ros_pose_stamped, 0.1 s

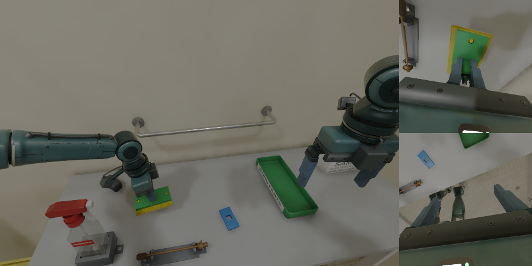R 370 -272 1095, 0 0 -100, 0 -100 0, 110. L 481 151 891, 3 -14 -99, 95 32 -2, 15. Base. Head 0 37. Camera 116 0 1404, 80 0 -60, 0 -100 0
right_pose: {position: {x: 0.3703, y: -0.2716, z: 1.0948}, orientation: {x: 1.000, y: -0.002, z: -0.002, w: 0.001}}
right_gripper: {position: 0.1100}
left_pose: {position: {x: 0.4809, y: 0.1513, z: 0.8913}, orientation: {x: 0.579, y: 0.812, z: -0.047, w: 0.052}}
left_gripper: {position: 0.0151}
base: {forward: 0.0000, left: 0.0000, turn_left: 0.000}
head: {pan: -0.002, tilt: 0.640}

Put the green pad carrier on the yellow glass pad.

right_pose: {position: {x: 0.3701, y: -0.2720, z: 1.0948}, orientation: {x: 1.000, y: -0.002, z: -0.002, w: 0.000}}
left_pose: {position: {x: 0.4738, y: 0.0924, z: 0.8863}, orientation: {x: 0.611, y: 0.788, z: -0.046, w: 0.054}}
left_gripper: {position: 0.0006}
base: {forward: 0.0002, left: 0.0000, turn_left: 0.000}
head: {pan: 0.000, tilt: 0.640}
